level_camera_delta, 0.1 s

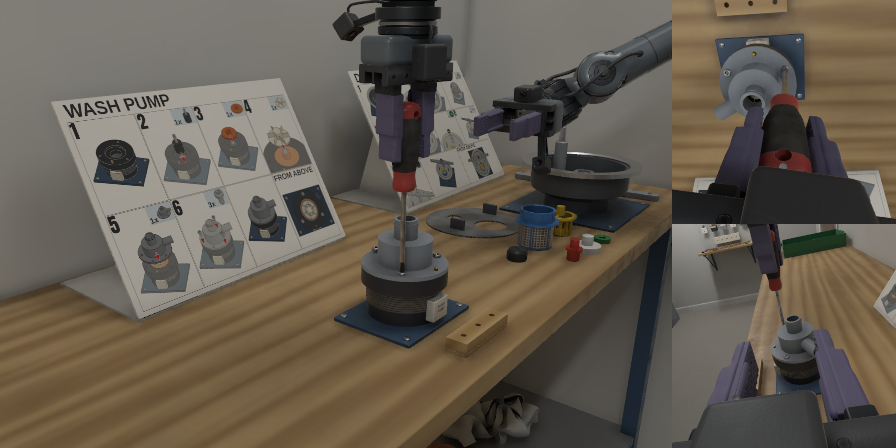R 235 157 941, -64 6 -77, -77 0 64, 46. L 78 145 729, 1 100 -1, -81 0 -59, 33. Base. Camera 374, 0 31 95, 100 0 0

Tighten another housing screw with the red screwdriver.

R500500500500500500500 L501503500500553501467 B500500500
